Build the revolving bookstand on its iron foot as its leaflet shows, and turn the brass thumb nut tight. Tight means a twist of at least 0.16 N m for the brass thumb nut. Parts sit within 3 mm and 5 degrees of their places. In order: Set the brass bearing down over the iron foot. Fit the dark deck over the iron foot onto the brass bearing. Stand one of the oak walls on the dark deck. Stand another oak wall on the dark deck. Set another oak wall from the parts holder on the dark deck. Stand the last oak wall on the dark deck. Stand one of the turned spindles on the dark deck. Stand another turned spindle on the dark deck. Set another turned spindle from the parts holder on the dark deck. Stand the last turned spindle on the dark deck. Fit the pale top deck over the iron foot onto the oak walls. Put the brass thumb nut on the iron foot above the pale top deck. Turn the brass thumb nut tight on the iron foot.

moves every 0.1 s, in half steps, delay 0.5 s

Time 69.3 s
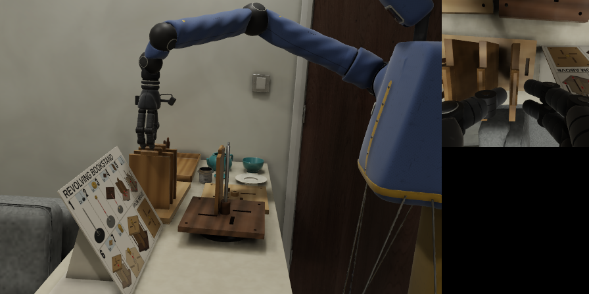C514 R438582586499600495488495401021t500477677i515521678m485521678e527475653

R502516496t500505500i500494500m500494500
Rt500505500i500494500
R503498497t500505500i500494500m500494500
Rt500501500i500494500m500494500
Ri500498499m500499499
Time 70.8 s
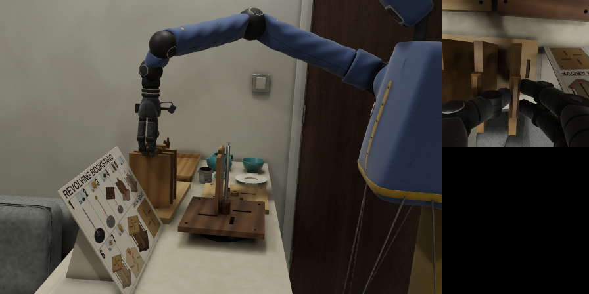C514 R438588586499600494488494401006t500485676i515513678m485513678e526479655

R552394458e536432470
R570412449e542430475
R580424440e542436480
R587430435e534452485
R588432433e532456484
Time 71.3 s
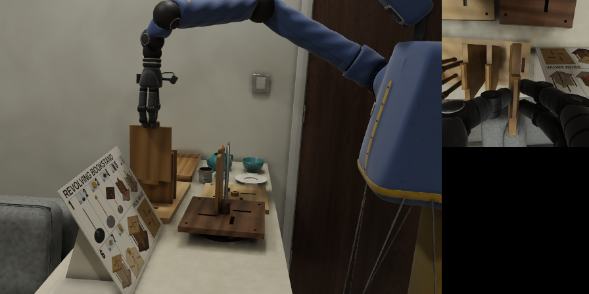C514 R440561584499600494488494401006t500485676i515513678m485513678e532463651

R588434433e543444474
R588434433e545444470
R589434431501498498500e537456473
R589444431e526470477
R579480439e509490489
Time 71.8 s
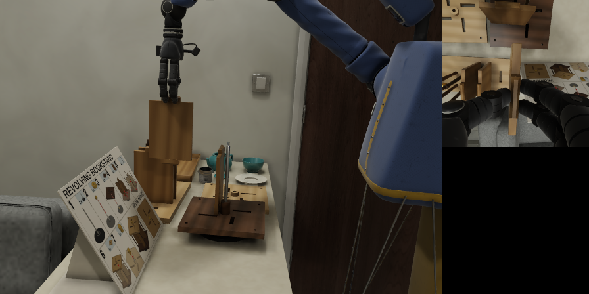C514 R460539569499600495488495401006t500485676i515513678m485513678e544444647

R566524453e490512502
R538562476e472532513
R513582495e460544519
R502592505e457552522
R499592506e458552520
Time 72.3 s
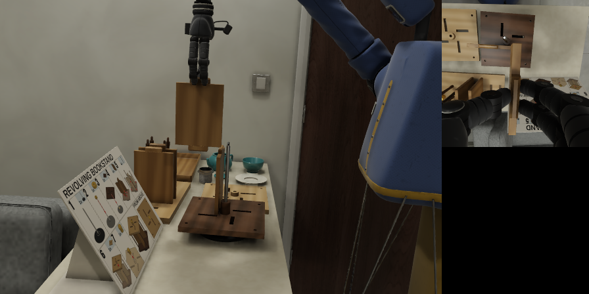C514 R483524551499600495489495401006t500485676i515513678m485513678e555430642

R501592507e459552516
R502590505
R500590504e454568518
R497586505e457566517
R497572505e468550512
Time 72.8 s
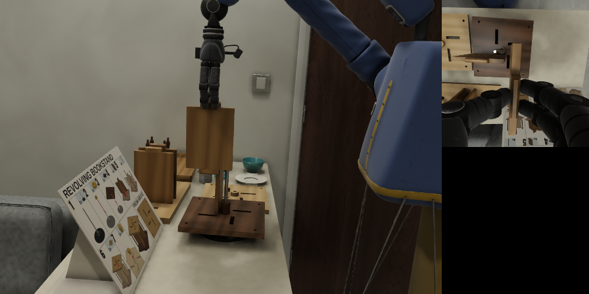C514 R489544548500600495489495401006t500485676i515512678m485513678e549437645

R501550503e480532506
R504522500499500502500e489518504
R503504499e497508503
R501496498
hold
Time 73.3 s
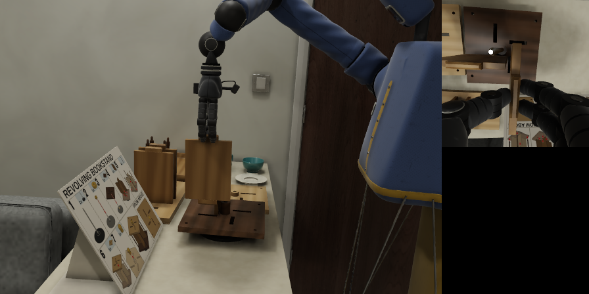C514 R488569550500600495488495401006t500485676i515513678m485513678e538452649

hold
R504498500
R506500501
R507500503
R507500503
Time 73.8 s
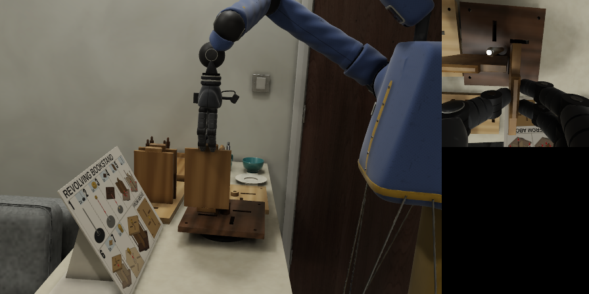C514 R488574551499600495489495401006t500485676i515513678m485513678e536456650

R506502501
R503506497
R502508496
R502508496
R503508497
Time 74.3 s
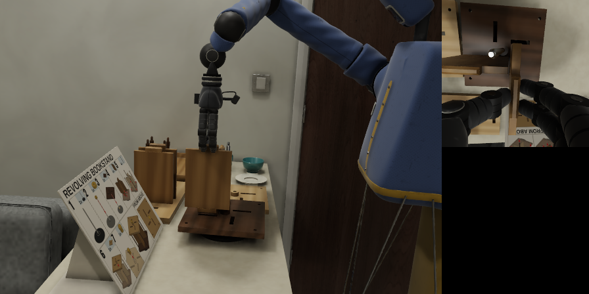C514 R489575551499600495488494401006t500485676i515512678m485513678e536456651

R503508499
R503508499
R503508497
R503508497
R503506497
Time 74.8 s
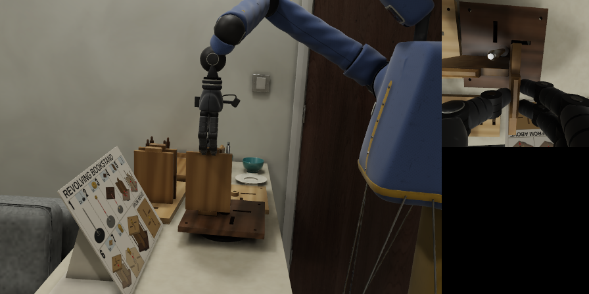C514 R489577551500600495489495401006t500485676i515513678m485513678e535458651

R503502499
hold
hold
hold
R502498496t500513494i500489496m500490496
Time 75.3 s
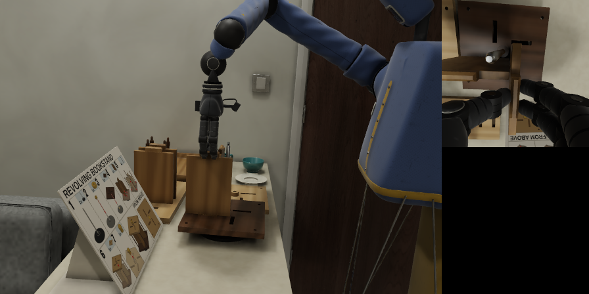C514 R489580552499600495489495401006t500485676i515513678m485513678e534460651

Rt500501500i500499500m500499500
Rt500498500i500501500m500501500
Rt500498500i500503500m500503500
Rt500497499i500504499m500504499
Rt500495500i500508500m500507500
Rt500494500i500506500
Rt500497500
hold
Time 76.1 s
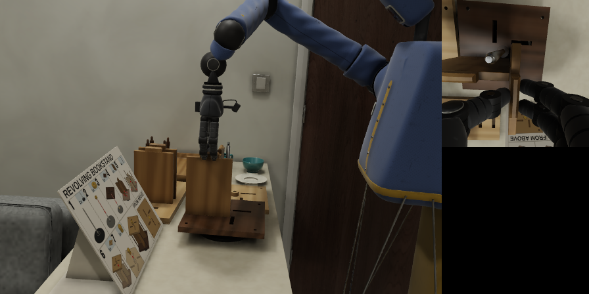C514 R489581552499600495489495401009t500483677i515514679m485514678e534460651

Rt500501500
R503488497
R503470497
R493450506e515474505
R478438519e520466509
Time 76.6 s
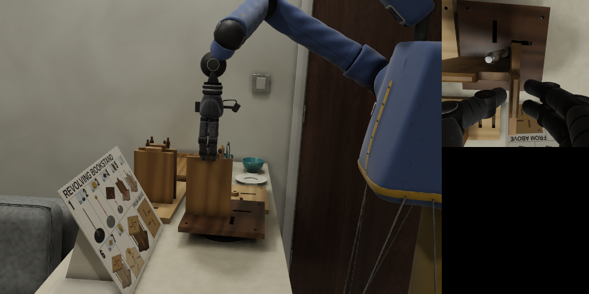C514 R489581552499600495489495401022t500477676i515521678m485521678e534460651

R458448538e516478518
R435480560e505500527
R416504576e496514529
R410512580e493518525
R411514578e491520520
R415514575e491522516
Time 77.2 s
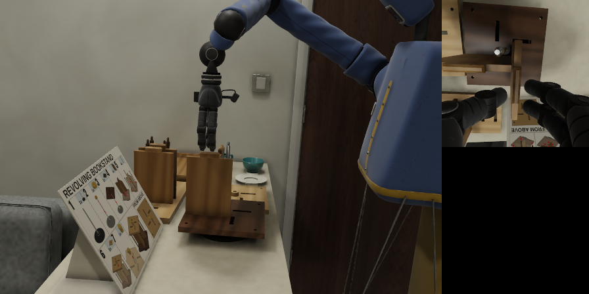C514 R487571554499600494489494401022t500477676i515521678m485521678e537455652

R416512576501502503500e489522510
R416514578e487526505
R417516574e484528497
R424522569500500500500e481532493
R444528549
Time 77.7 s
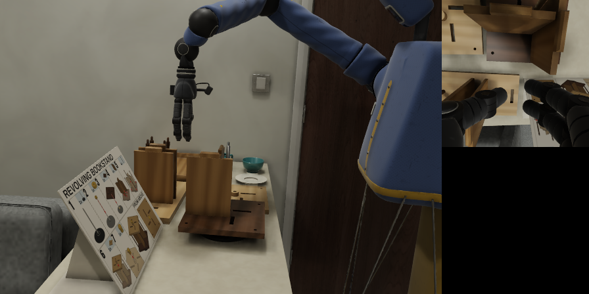C514 R466571574500600494489494401022t500477676i515521678m485522678e537457659

R471534524
R493528506
R501512498
R504500495
hold
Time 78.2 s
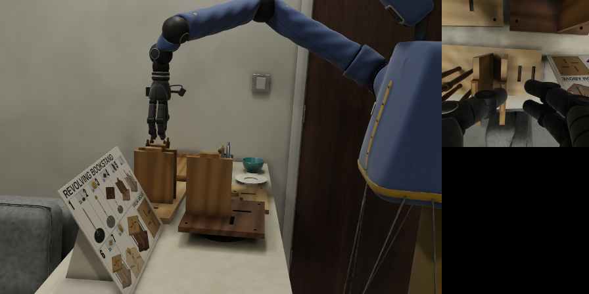C514 R444577595501600494488494401022t500477676i515521678m485522678e534463661

hold
hold
R499512497i500499500m500499500
R499526497502502501500t500503499i500497499m500497499
R501534498t500499500i500499500m500499500
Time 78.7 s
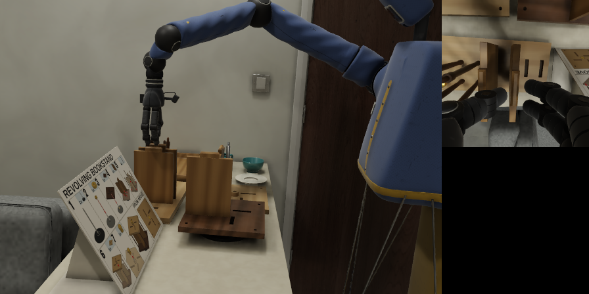C514 R439582599500600494488494401022t500477676i515521678m485522678e532467662

R503532499t500504499i500496499m500496499
R503518499t500502500i500497500m500497500
Rt500503500i500495500m500496500
Rt500503501m500496501
R502498496t500503501i500496500m500496500
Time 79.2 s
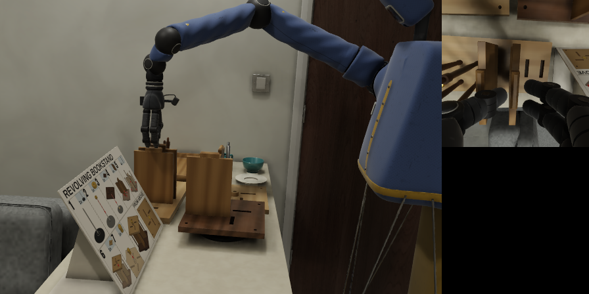C514 R439585599500600494487494401021t500478676i515521678m485521678e531469661

Rt500504500i500495500m500495500
Rt500499500m500494500
Rt500507497i500495498m500495498
Rt500517493i500489495m500488495
Rt500527487i500483492m500483491
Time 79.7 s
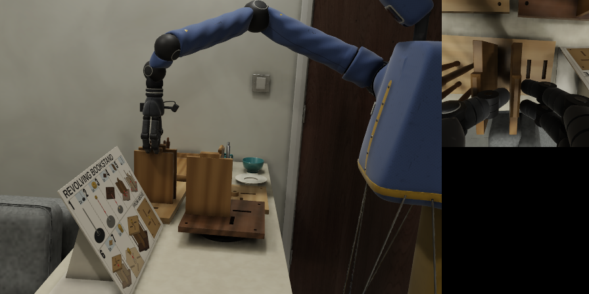C514 R439590599500600495487495401012t500481676i515516678m485516678e530471662

R503494497t500526487i500482491m500482491
R503476497t500526487i500481491m500480491
R503452499e508478488
R503424499e515464483
R503402497e518456480
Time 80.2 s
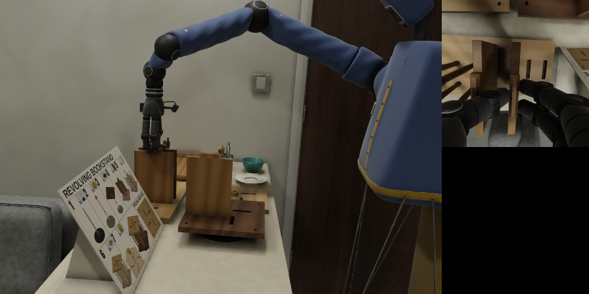C514 R439590599500600495487495401007t500483676i515513678m485513678e530472662

R502382496e523448473
R502370496e527442466
R506366496e528442462
R514368493e531442461
R539380483e538440476
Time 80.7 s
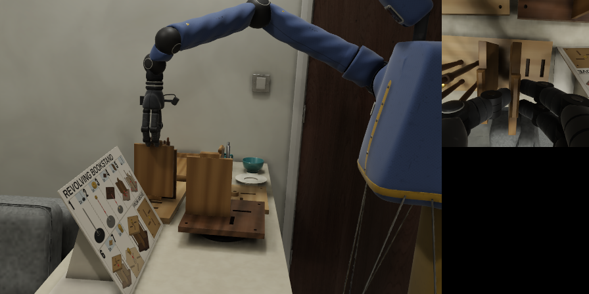C514 R439582599500600494487494401006t500484676i515513678m485513678e532466661

R567394474
R593416466
R609438460
R617452457e542458528
R618456453e557444515
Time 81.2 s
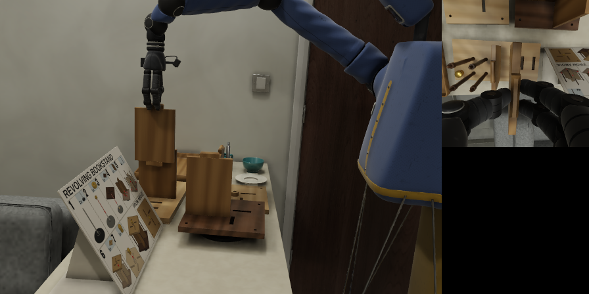C514 R440548598499600494487494401006t500485676i515513678m485513678e541449655

R621458452500498496500e556446513
R624456451e547460517
R620456454e538472522
R618458455e535476519
R618458455e535476516
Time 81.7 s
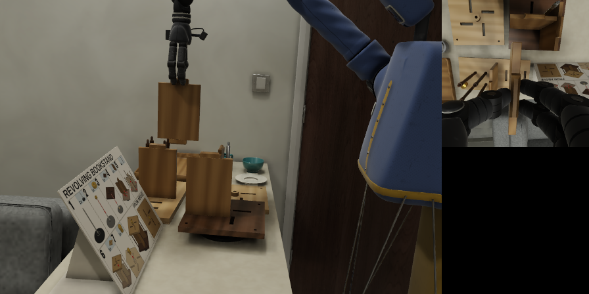C514 R465528589499600494487494401006t500485676i515513678m485513678e555434662

R618462453501498498500e529480513
R612486453e514492513
R597518457e496508514
R560556470e472526513
R525586483e453542511
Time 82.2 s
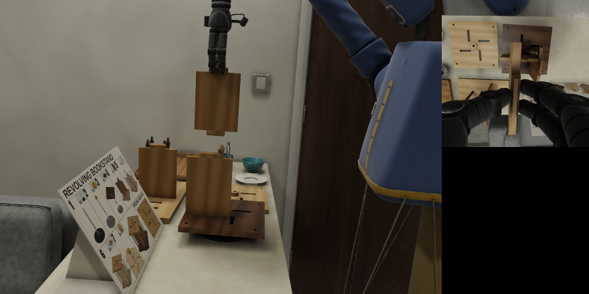C514 R496516577499600495488494401006t500485676i515513678m485513678e569421667

R503600488e443550509
R495600491e445550505
R494596493498500499500e447550504
R496594494e448550503
R496594494e450552499
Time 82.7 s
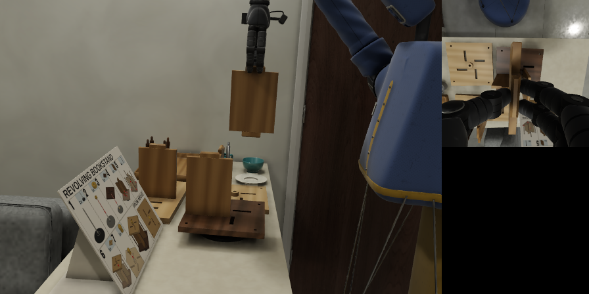C514 R522517566499600495489495401006t500485676i515513678m485513678e572420670

R494596493e452552495
R492596494e452554493
R494590495
R496574494e453562501
R498554495
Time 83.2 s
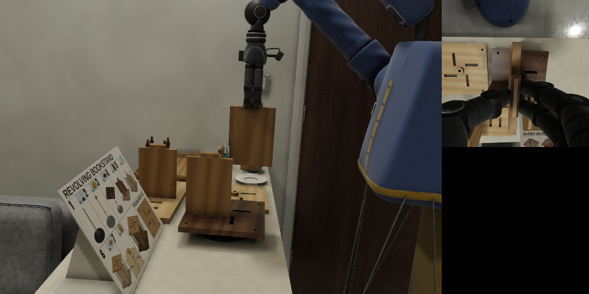C514 R521545565500600495489495401006t500485676i515513678m485513678e558433670

R499528497
hold
hold
hold
hold
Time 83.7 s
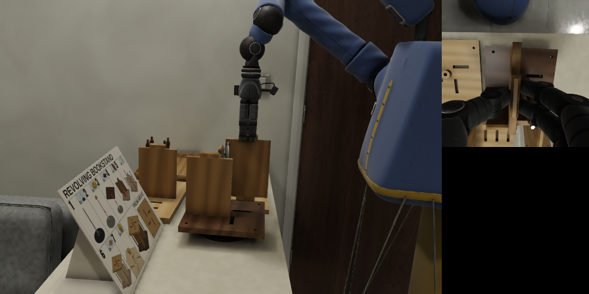C514 R518570563501600495489495401006t500485676i515513678m485513678e545447668

R498498495
R495500491
R496500489
R496500489
R497504492
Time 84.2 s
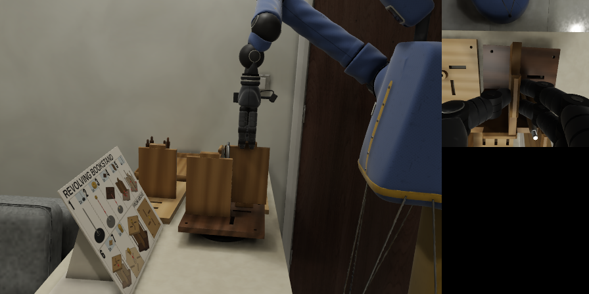C514 R518574563500600495489495401006t500485676i515513678m485513678e543450668

R500506496
R503506497
R503506497
R501508498
R501508498
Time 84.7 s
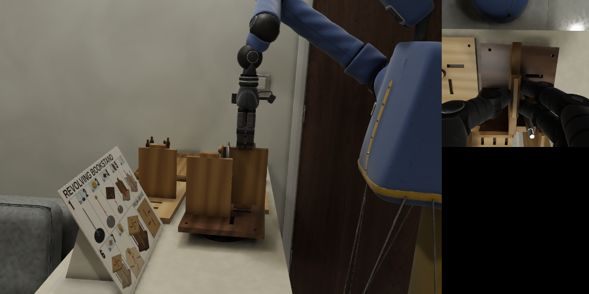C514 R517574562500600495489495401006t500485676i515513678m485513678e542451666

R503508499
R504506500497500501500
R503506499
R502506501
R503506499
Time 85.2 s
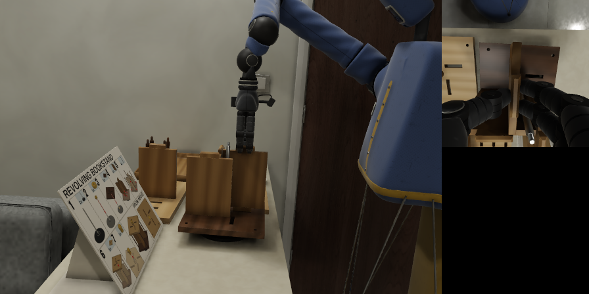C514 R516577562500600495489495401006t500485676i515513678m485513678e541453666

hold
hold
hold
hold
Rt500523489
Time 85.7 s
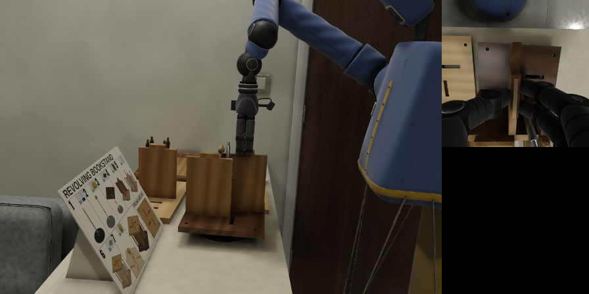C514 R517580562500600493489493401006t500485676i515513678m485513678e540455667

Rt500512495i500491496m500490496
Rt500499500i500500501m500500501
Rt500498500i500502500m500502500
Rt500497500i500503500m500503500
Rt500497499i500504499m500504499
Rt500495500i500506500m500507500
Rt500496500
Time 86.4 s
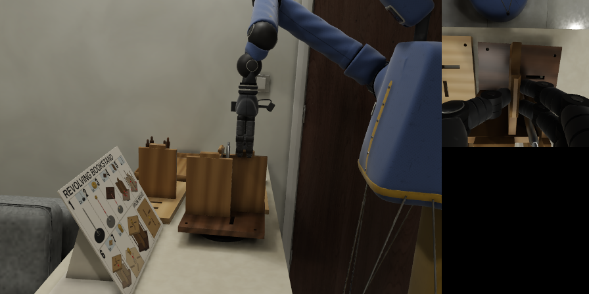C514 R517581562500600493489493401006t500484676i515513678m485513678e540455667

Ri500504500m500504500
Ri500502500
hold
R503486497
R503464497e514480504
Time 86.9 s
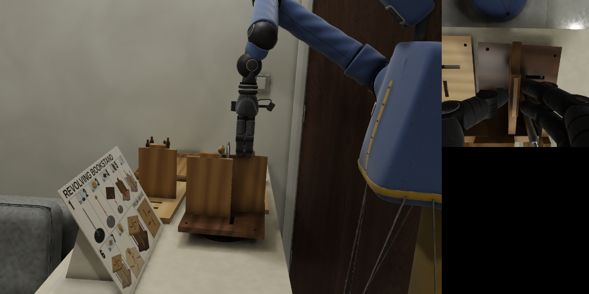C514 R517580562500600493489493401018t500478676i515518678m485519678e540455667

R497436501t500501500e524464509
R489412506e535454514
R467426518
R439464536
R421498547
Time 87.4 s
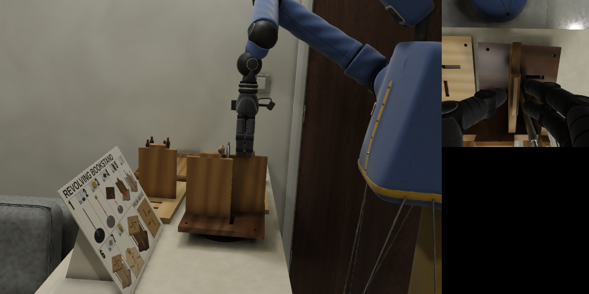C514 R517579562500600493489493401022t500477676i515521678m485521678e540455667

R417516550e493516519
R421520547e493516515
R424520546e490518513
R425520549e489522510
R422520550e488522508
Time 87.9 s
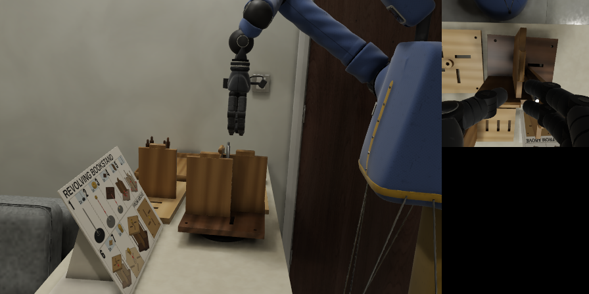C514 R507564568500600493489493401021t500478676i515521678m485521678e547447671

R421520547e485524504
R421520547e483524499
R423522548e484524497
R423520548e483524494
R423518548501502503500e482526492
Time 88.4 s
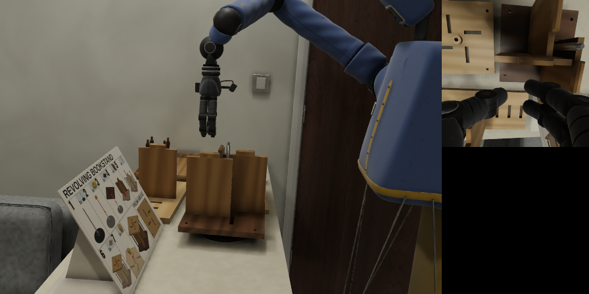C514 R486570583501600493489493401021t500478676i515521678m485521678e545451676

R423520548e479528488
R423520548
R421518547
R432518541
R448514531
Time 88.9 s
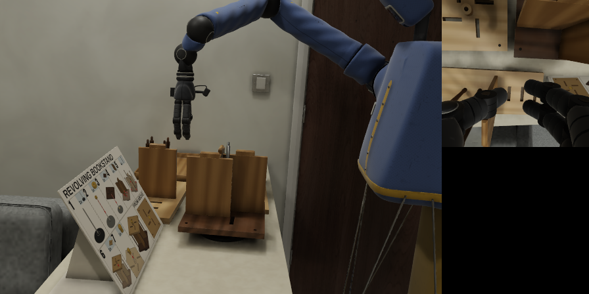C514 R464576597501600493489493401021t500478676i515521678m485521678e541457676

R470504517
R491500505
R501498498
hold
Rm500499500
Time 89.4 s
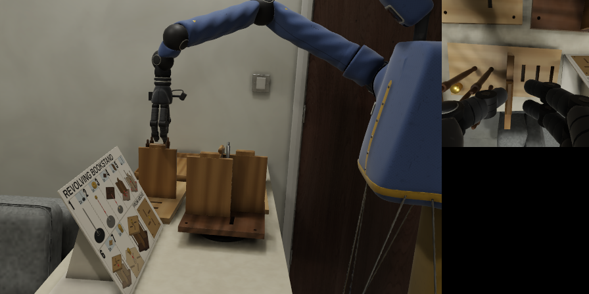C514 R444582610501600493488493401021t500478676i515521678m485521678e536464673

R502508496t500501500i500499500m500498500
R502522496503502499500t500505499i500496499m500495499e491514487
R502532496t500502500i500498500m500498500
R502532496t500499500i500500501
R502524496t500503501i500496501m500496501
